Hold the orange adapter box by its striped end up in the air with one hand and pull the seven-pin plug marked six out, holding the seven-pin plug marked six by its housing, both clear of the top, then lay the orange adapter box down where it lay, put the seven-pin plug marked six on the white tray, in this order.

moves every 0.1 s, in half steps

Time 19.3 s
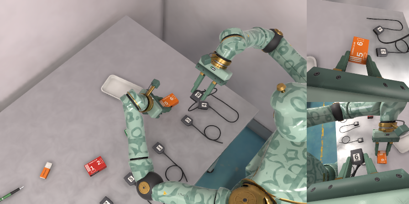C561 R535750394455575451426499567034e609749455 L509795410554576535555499416045e495771321

L497546511
L499528506
L501514502
hold
hold
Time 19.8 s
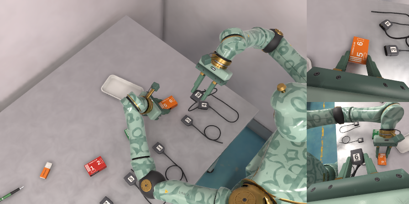C561 R535750394455575451426499567034e609749455 L509802411554576535554500416045e496774322

L501502497498502501521
hold
hold
hold
R496496505500502500500 L501496502499500498519
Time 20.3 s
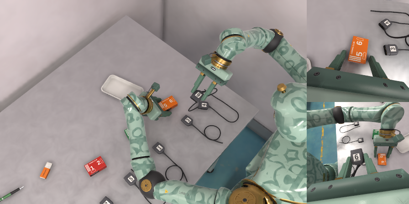C561 R535750394455575451426499567034e609749455 L509802411554577535553500415065e496773322

R488490515500506500500 L501486502
R472484534500514500500 L498464497500498500516
R453476553500524500500 L492438486500494500500e488482489
R433474563501530502500 L482426471500490500500e485478476
R418482565501534502500 L473426456500488500500
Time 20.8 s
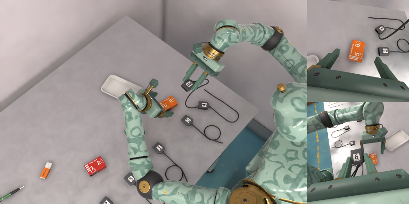C561 R525746404449575458437500578034e607745454 L507791409553577537557500418100e494770320

R409492561501536502500 L462430439500486500500
R405504556501536502500 L455444427500484500500
R405518552501536502500 L451454425500484500500
R404532546502534503500 L454464425500486500500
R409544540502534503500 L461472437500488500500
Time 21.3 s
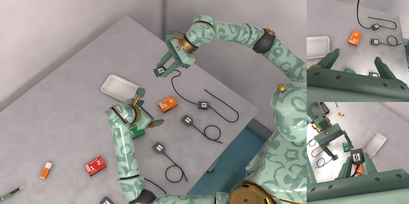C561 R501749419438575475463500593034e597741447 L495777391547577544568500427100e489764302

R415556534502536503500 L473480456500492500500
R422568530501536502500 L485488476500496500500
R430578524501536502500
R439586519501536502500
R447590514502534503500e466548457 L502500499
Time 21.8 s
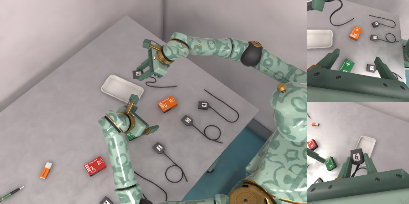C561 R482765426434575494491500600034e586747436 L491775385545576546571500430100e488763296

R456592509501534502500e472544459
R464594506499532503500e476526465
R474578504501526502500e482514471
R485552502501518502500e487508480
R493530500501512502500e493504488
